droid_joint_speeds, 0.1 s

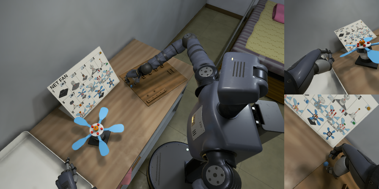R joints 62 81 -94 107 33 -43 76, 479 -444 59, 0 0 -100, 95 -31 0, 30, tips 15 24 124, 24 69 125, 6 70 125, -10 40 66, -21 39 60. L joints 48 41 -46 64 121 -46 -56, 668 212 151, 17 -55 -82, -67 55 -50, 0, tips 33 -78 95, 29 -109 122, 6 -40 64, -10 -37 59, -22 -38 55. Torso joints 723. Base. Camera 358 361 1088, 2 -57 -82, -99 -11 5

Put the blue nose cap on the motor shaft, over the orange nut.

[-0.04, 0.02, -0.01, 0.00, -0.05, 0.04, 0.04, 0.68, 0.000, 0.000, 0.000, 0.000, 0.000, 0.000, 0.000, 0.000, 0.000, 0.000, 0.000, 0.000, 0.000, 0.000, 0.000, -0.01, 0.01, 0.00, 0.02, 0.00, 0.01, 0.01, 1.00, 0.000, 0.000, 0.000, 0.000, 0.000, 0.000, 0.000, 0.000, 0.000, 0.000, 0.000, 0.000, 0.000, 0.000, 0.000, 0.000, 0.000, 0.000, 0.00]
